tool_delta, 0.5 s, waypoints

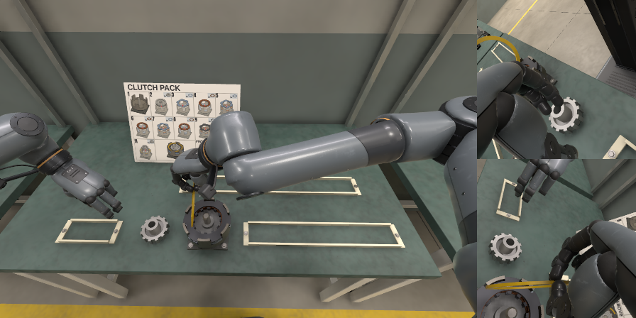R -106 418 280, 0 100 0, -90 0 44, 0, tips 17 37 106, 24 50 110, 6 45 64, -14 42 57. L -356 484 268, 0 100 1, -93 -1 36, 51, tips 17 -13 123, 27 -81 125, 6 -81 124, -13 -40 67. Base. Camera 632, 0 74 67, 100 0 0

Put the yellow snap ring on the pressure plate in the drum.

R512510512500500500501t502506498i499489491m500500501r500500500 L500500499500500500501t500500500i500501500m500500500r500500500 B500500500
